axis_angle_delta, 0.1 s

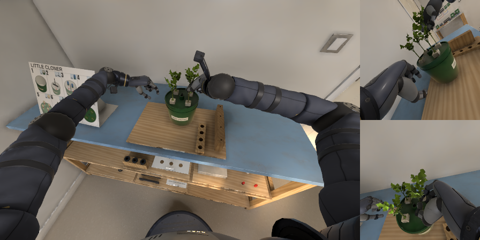R 607 -83 245, 45 61 -66, 81 -59 1, 0, tips 17 37 106, 20 52 107, 7 44 67, -10 41 60, -22 40 55. L 696 93 149, 7 -45 -89, -15 88 -45, 22, tips 15 -21 124, 15 -73 125, 6 -43 74, -10 -40 66, -21 -39 59. Camera 129 -6 564, 67 -5 -74, -8 -100 0

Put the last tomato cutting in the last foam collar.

right position: 0.0 0.1 -1.8; rotation: 0.41 0.91 0.01 0.1; thumb: 0.0 0.2 -0.1; index: 0.0 -0.3 -0.2; middle: 0.0 0.0 0.0; ring: 0.0 0.0 0.0; little: 0.0 0.0 0.0
left position: 0.0 0.0 0.0; gripper: 2.2; thumb: 0.0 0.0 0.0; index: 0.0 0.1 -0.1; middle: 0.0 0.0 0.0; ring: 0.0 0.0 0.0; little: 0.0 0.0 0.0
